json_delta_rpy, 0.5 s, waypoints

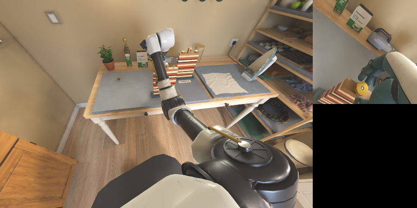R 619 -352 292, -1 -1 -100, 94 -34 0, 28, tips 13 24 124, 24 68 126, 6 67 125, -10 40 61, -21 40 55. Base. Head -29 49. Camera 80 -41 666, 55 -31 -78, -48 -88 2

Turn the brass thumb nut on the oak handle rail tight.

{"arm": {"position": {"x": 0.7, "y": -1.5, "z": 0.4}, "rotation": {"roll": 0.0, "pitch": 0.0, "yaw": 56.6}, "grip": 0.24, "thumb": {"thumb_x": 1.6, "thumb_y": 4.9, "thumb_z": 0.0}, "index": {"index_x": -1.0, "index_y": -6.5, "index_z": -1.0}, "middle": {"middle_x": 0.0, "middle_y": -3.1, "middle_z": 0.0}, "ring": {"ring_x": 0.0, "ring_y": -0.1, "ring_z": 5.6}, "little": {"little_x": -0.2, "little_y": -0.1, "little_z": 4.0}}}
